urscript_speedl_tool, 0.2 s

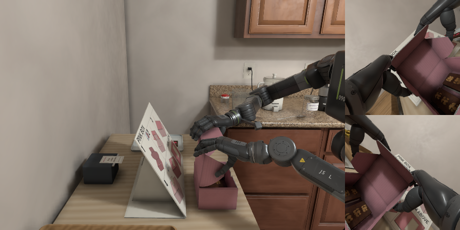R 114 374 878, -61 76 -22, -64 -64 -42, 70, tips 16 4 124, 21 89 125, 4 89 125, -13 90 122, -27 91 108. L 115 375 719, -61 76 21, 65 64 -42, 71, tips 16 -4 125, 21 -89 125, 4 -89 125, -12 -90 122, -28 -91 109. Base. Camera 540, 0 29 96, 100 0 0

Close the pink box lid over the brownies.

speedl(in_tool([0.047, -0.021, -0.008, -0.27, -0.05, 0.00]), a=5) # right
rq_move(72) # right
set_thumb([0.000, 0.000, 0.000]) # right
set_index([0.000, 0.000, 0.000]) # right
set_middle([0.000, 0.000, 0.000]) # right
set_ring([0.000, 0.000, 0.000]) # right
set_little([0.000, 0.000, 0.000]) # right
speedl(in_tool([0.050, 0.019, -0.009, 0.30, -0.04, -0.02]), a=5) # left
rq_move(71) # left
set_thumb([0.000, 0.000, 0.000]) # left
set_index([0.000, 0.000, 0.000]) # left
set_middle([0.000, 0.000, 0.000]) # left
set_ring([0.000, 0.000, 0.000]) # left
set_little([0.000, 0.000, 0.000]) # left
set_base([0.000, 0.000, 0.00])
